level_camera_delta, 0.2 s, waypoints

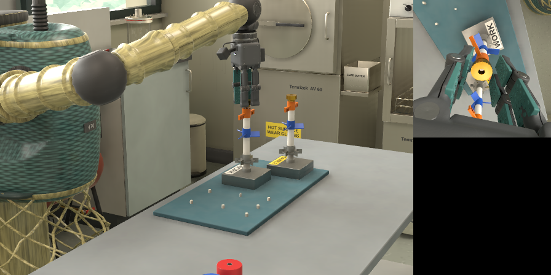R 98 382 1768, 2 100 -1, -32 2 95, 34. Camera 627, 0 27 96, 100 1 0

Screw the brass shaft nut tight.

R500500501500500500485
